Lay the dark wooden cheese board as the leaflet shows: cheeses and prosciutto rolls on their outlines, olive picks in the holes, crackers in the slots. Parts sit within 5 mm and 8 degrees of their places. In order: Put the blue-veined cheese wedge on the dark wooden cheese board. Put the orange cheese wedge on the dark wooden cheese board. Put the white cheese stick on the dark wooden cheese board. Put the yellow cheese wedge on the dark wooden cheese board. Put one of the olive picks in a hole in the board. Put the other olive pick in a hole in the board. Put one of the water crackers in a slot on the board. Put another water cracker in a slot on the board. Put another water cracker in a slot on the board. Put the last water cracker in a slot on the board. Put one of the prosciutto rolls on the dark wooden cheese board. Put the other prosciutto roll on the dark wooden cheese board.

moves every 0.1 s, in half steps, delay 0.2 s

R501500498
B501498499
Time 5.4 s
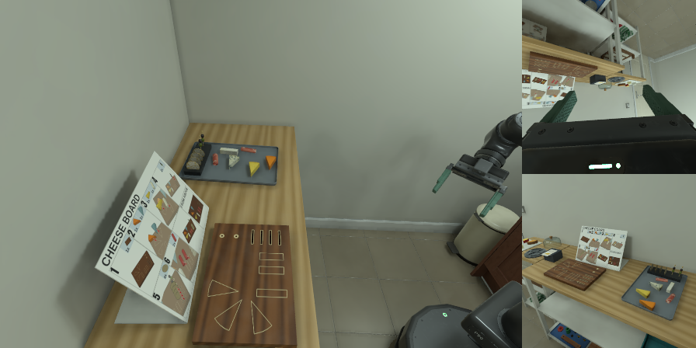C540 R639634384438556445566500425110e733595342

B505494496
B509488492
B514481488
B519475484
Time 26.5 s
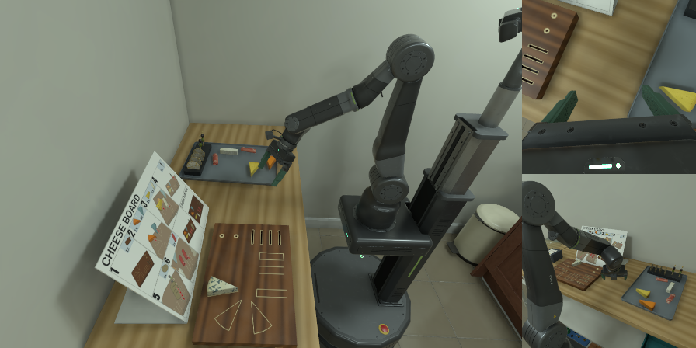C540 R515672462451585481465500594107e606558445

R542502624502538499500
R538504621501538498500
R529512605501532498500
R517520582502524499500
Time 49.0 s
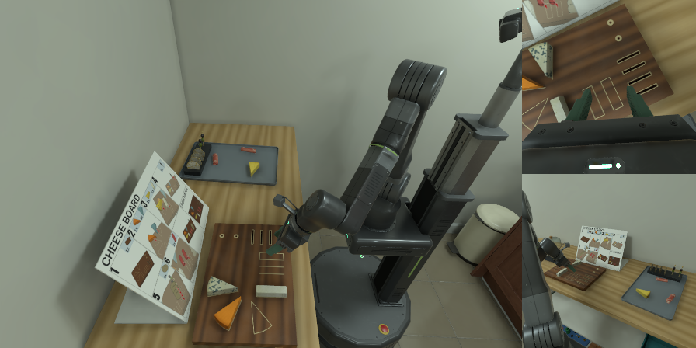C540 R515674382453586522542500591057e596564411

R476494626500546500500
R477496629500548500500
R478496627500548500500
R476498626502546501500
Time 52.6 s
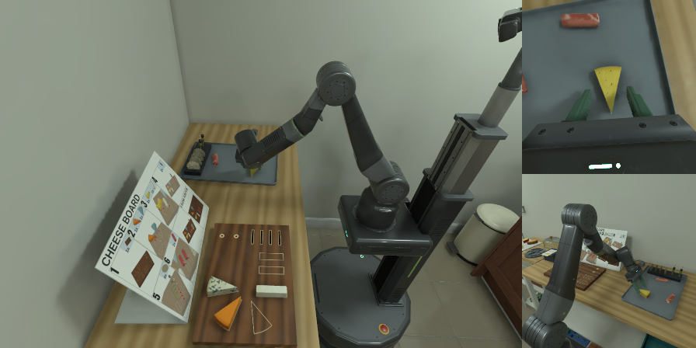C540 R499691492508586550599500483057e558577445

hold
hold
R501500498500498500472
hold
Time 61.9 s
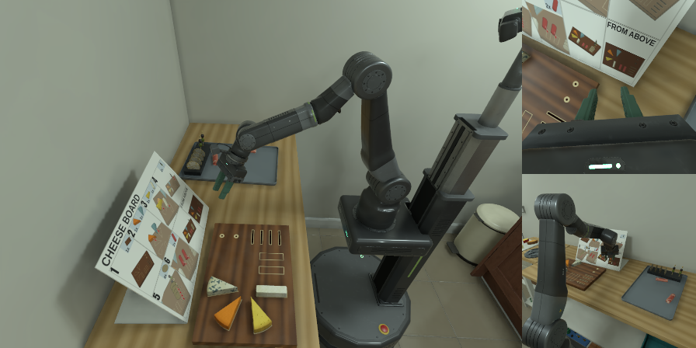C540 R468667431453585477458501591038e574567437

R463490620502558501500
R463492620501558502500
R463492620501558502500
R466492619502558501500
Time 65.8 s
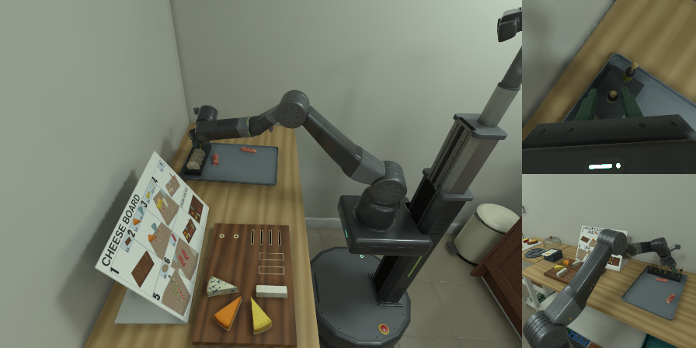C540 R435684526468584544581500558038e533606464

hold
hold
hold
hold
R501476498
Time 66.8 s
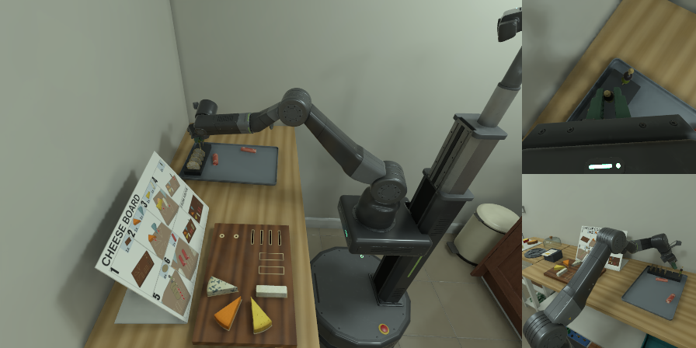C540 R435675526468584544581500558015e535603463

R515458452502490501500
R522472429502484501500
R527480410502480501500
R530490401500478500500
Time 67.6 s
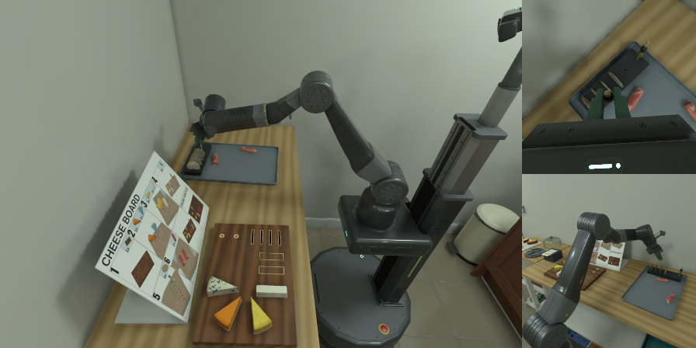C540 R443664500460584537568500573015e549585451

R532496397500478500500
R532496397500478500500
R532498395500476500500
R532500395500476500500
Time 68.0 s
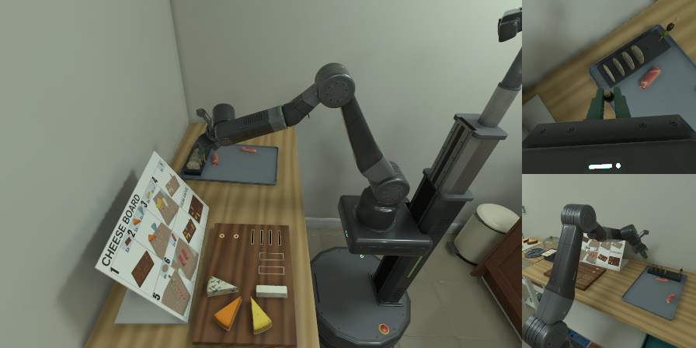C540 R449663477454583531555499584015e559577442

R532500397500478500500
R532500397502478501500
R532500397502478501500
R533504397500478500500
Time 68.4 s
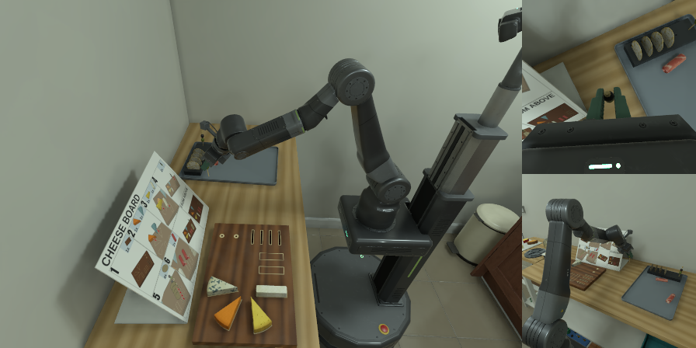C540 R456663454449583523539499592015e567572435

R533504397500476500500
R532504397499476502500
R532504397499478502500
R533506397500478500500
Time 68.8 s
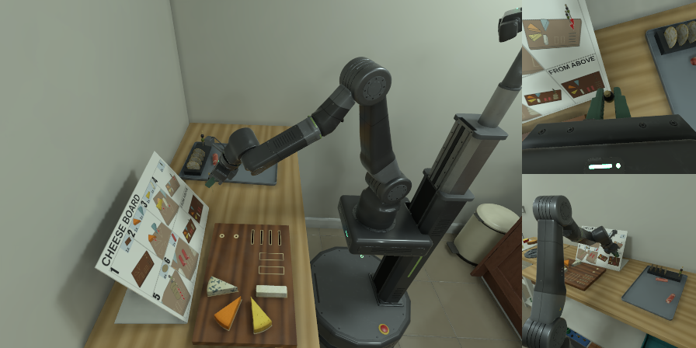C540 R463664428444582514521497598015e575568426

R531510405500478500500
R528516416499482502500
R520530441498486499500
R514542467498492499500
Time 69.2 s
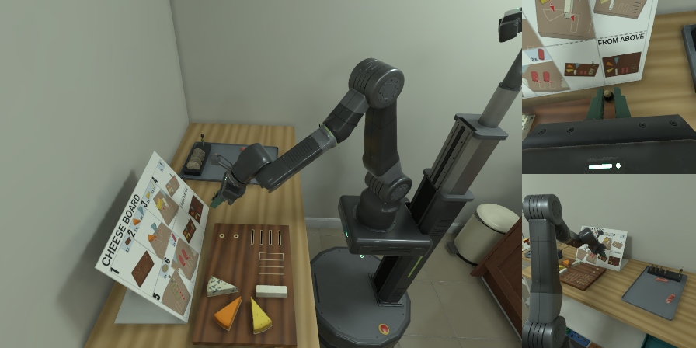C540 R470666406442581505505497600015e578568420

R507542485
R504536495
R502520501500498500500
R503506503
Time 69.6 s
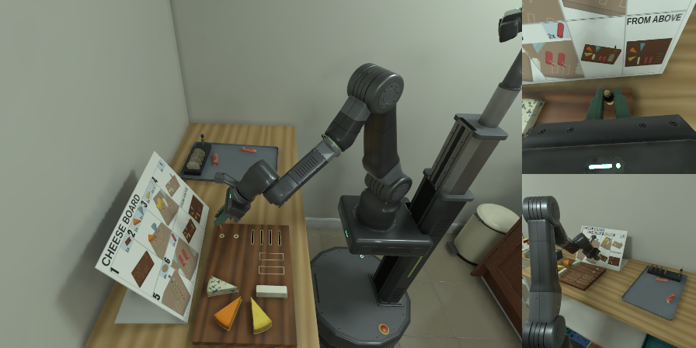C540 R472673399442581502500497600015e575570418

hold
hold
hold
hold
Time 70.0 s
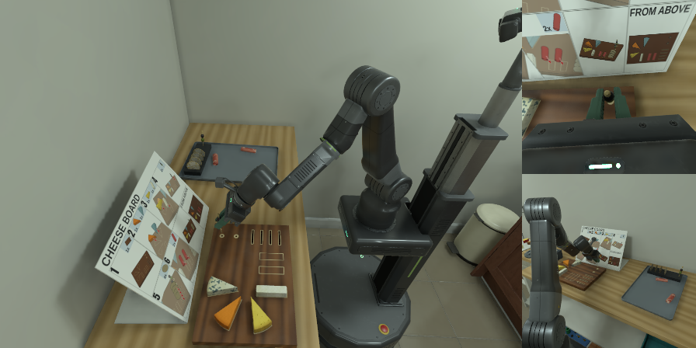C540 R472676399442582502499497600015e574570417

R501498504
hold
hold
hold
R502504501
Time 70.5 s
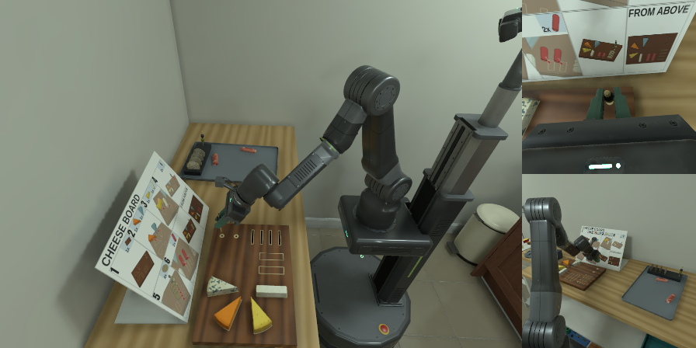C540 R472676400442581502499497600015e574570417

R502510499
R502514499
R502516501
R501516502
R502514501
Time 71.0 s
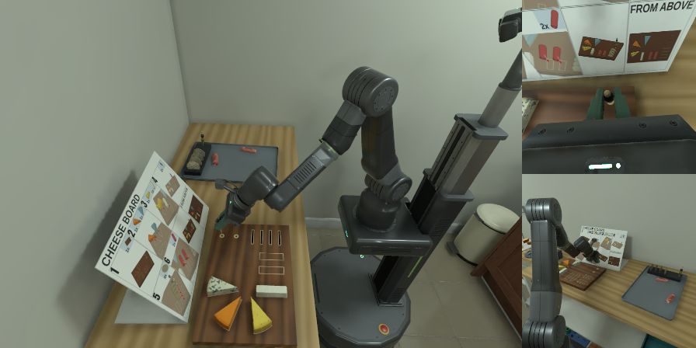C540 R472679399442581502499497600015e572572417

hold
hold
R503498503
hold
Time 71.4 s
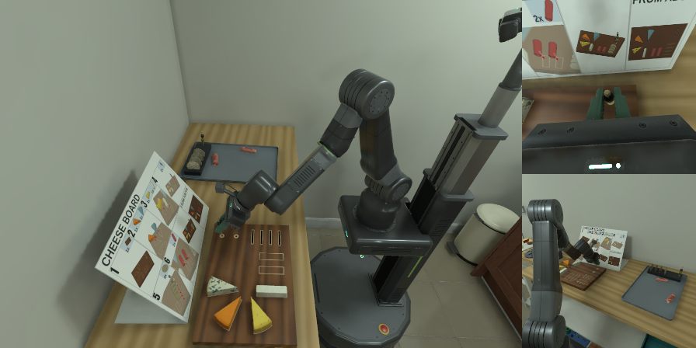C540 R472682399442582502499497600015e571572416

hold
R502506501
R500512500
R500512500
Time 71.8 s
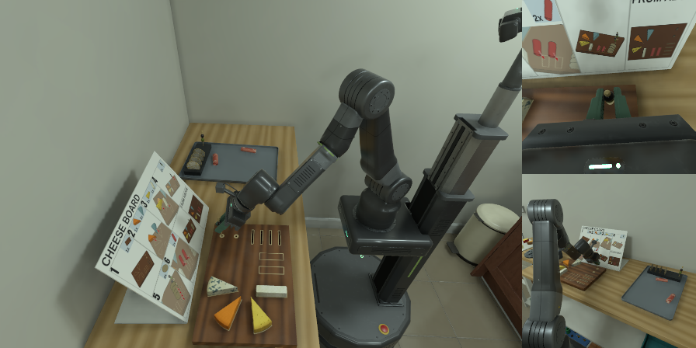C540 R472682399442581502499497600015e571572416

R502508501500500500518
hold
hold
hold
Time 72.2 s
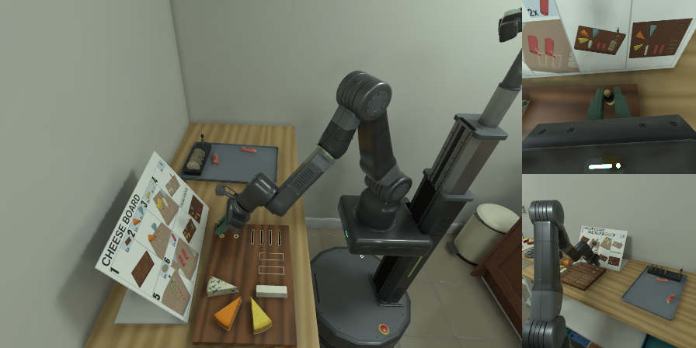C540 R472684399442582502499497600017e569573416

hold
hold
R515480500
R529458502
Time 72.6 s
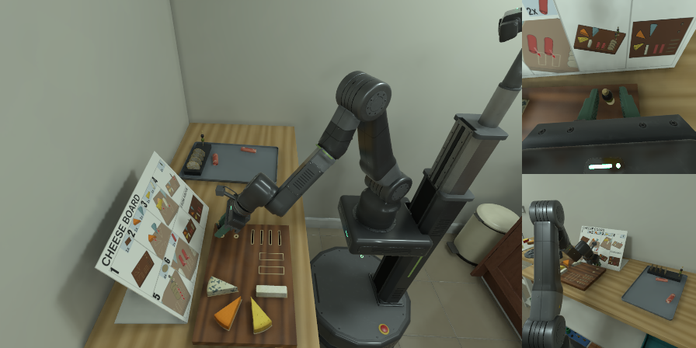C540 R472684399442582502499497600033e569573416

R540440506
R543434517500502500505
R527440548
R507456580501504498500
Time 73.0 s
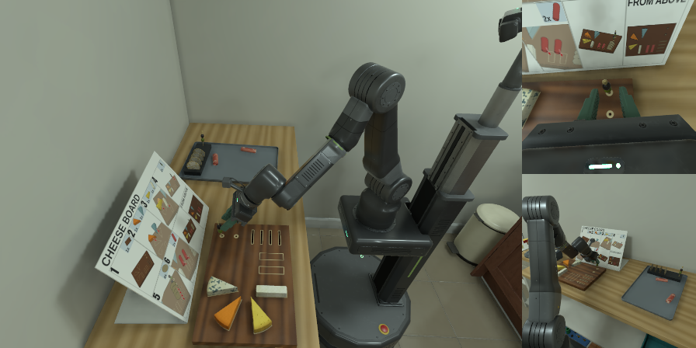C540 R479673401442581502500497600033e580567420

R489472599499506498500
R479480604
R476484606500506500500
R475484608501506498500
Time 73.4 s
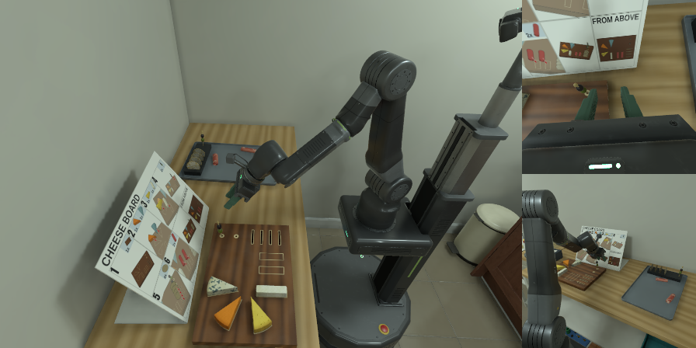C540 R478666420443582503502498600038e585564428

R475486608501506498500
R475486608500506500500
R476488606500506500500
R477488608501506498500
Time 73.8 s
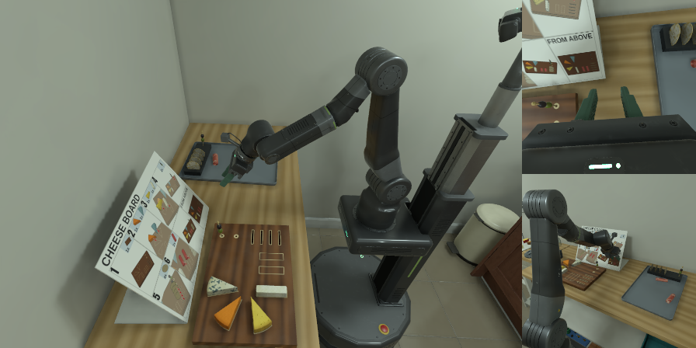C540 R472663444444582505506499600038e582564435

R477488608501506498500
R478490606501506498500
R476492606500506500500
R475492608500506500500
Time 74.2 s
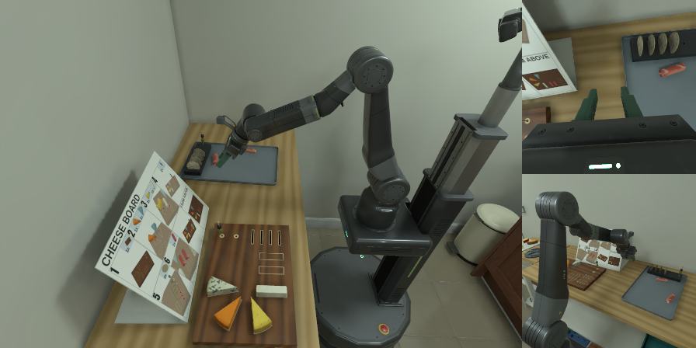C540 R467661467445583507510499599038e577566443

R477492608501506498500
R478494606501506498500
R476496606500506500500
R476496606500506500500
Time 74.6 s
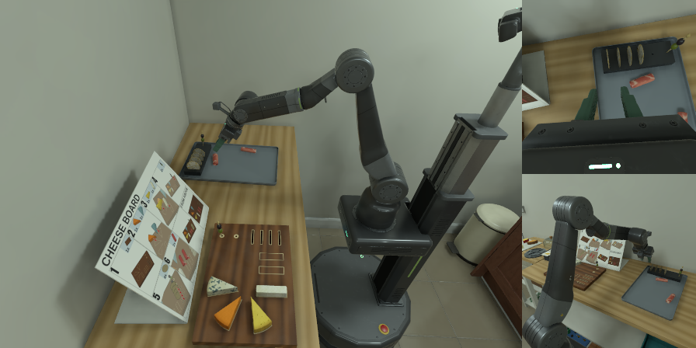C540 R461660491446584508514499599038e569571452

R478496606500506500500
R479498604500504500500
R475500601500504500500
R473506594500506500500
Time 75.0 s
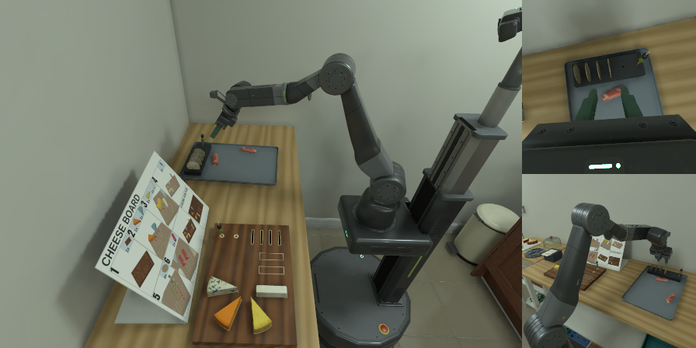C540 R456659515447584510518500598038e561578463

R471520573
R470532549500502500500
R473534525
R479530508
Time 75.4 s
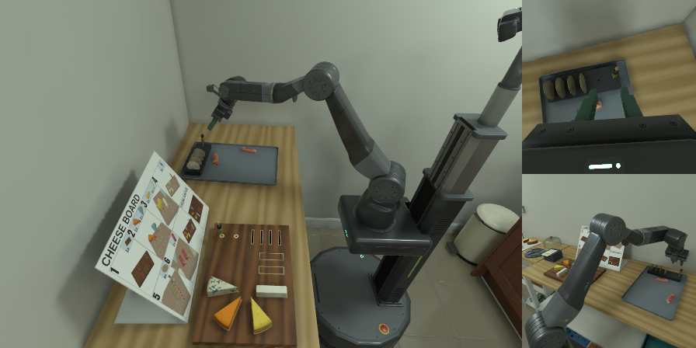C540 R449664532448585511521500598038e552588473

R489516501
hold
hold
hold
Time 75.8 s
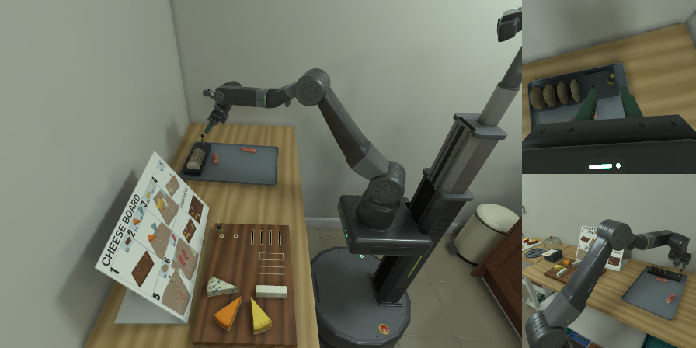C540 R446669533448585511521500598038e549592475

hold
hold
R501498496
R502498494
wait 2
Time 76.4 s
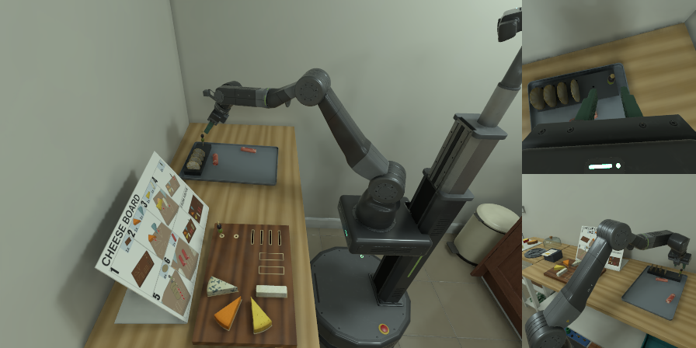C540 R446669533448585511521500598038e549592474

hold
R492512500
R482528503
R478538504
R478536504
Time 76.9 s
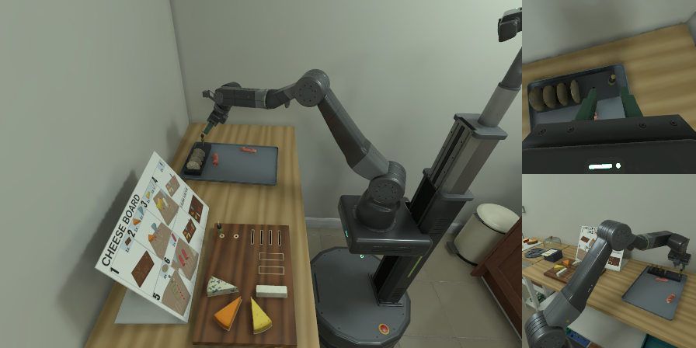C540 R445671533448585511521500598038e548593475

R478536504
R478536504
R480534502
R485526502
